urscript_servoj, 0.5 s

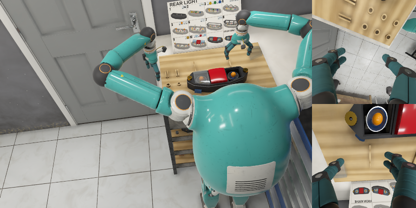R joints 101 53 -74 97 98 -89 -25, 483 -111 996, 0 1 -100, -1 100 1, 96, tips 0 -57 145, 12 56 146, -12 56 146. L joints 122 95 -103 116 -70 84 -119, 391 341 1041, -2 1 -100, -94 -34 1, 88, tips 0 53 146, 12 -52 147, -12 -52 147. Torso joints 466. Base. Camera -637 251 2099, 61 7 -79, -5 -99 -12
servoj([1.7681, 0.9181, -1.2992, 1.6857, 1.7187, -1.5538, -0.4311]) # right
rq_move(61) # right
set_thumb([0.000, -0.057, 0.145]) # right
set_index([0.012, 0.056, 0.146]) # right
set_middle([-0.012, 0.056, 0.146]) # right
servoj([2.1320, 1.6611, -1.7913, 2.0319, -1.2258, 1.4708, -2.0716]) # left
rq_move(77) # left
set_thumb([0.000, 0.053, 0.146]) # left
set_index([0.012, -0.052, 0.147]) # left
set_middle([-0.012, -0.052, 0.147]) # left
set_torso([0.466])
set_base([0.000, 0.000, 0.0000])

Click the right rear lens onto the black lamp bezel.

servoj([1.7462, 0.9773, -1.3258, 1.4966, 1.7166, -1.5581, 0.1539]) # right
set_index([0.012, 0.055, 0.147]) # right
servoj([2.1276, 1.6579, -1.7940, 2.0302, -1.2265, 1.4672, -2.0725]) # left
rq_move(76) # left
set_torso([0.467])
set_base([0.000, 0.000, 0.0002])
